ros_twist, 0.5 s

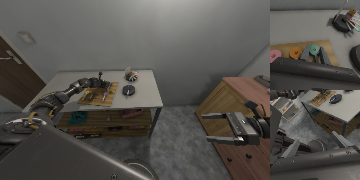R 381 -202 247, -6 83 -56, 97 -9 -24, 110. L 673 511 29, 78 -7 -62, -10 -100 0, 32. Camera 126 29 630, 65 25 -72, 36 -93 0

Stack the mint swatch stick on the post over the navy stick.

right_twist: {linear: {x: 0.000, y: 0.000, z: 0.000}, angular: {x: 0.00, y: 0.00, z: 0.00}}
right_gripper: {position: 0.110}
left_twist: {linear: {x: 0.000, y: -0.004, z: 0.038}, angular: {x: 0.00, y: 0.00, z: 0.00}}
left_gripper: {position: 0.026}
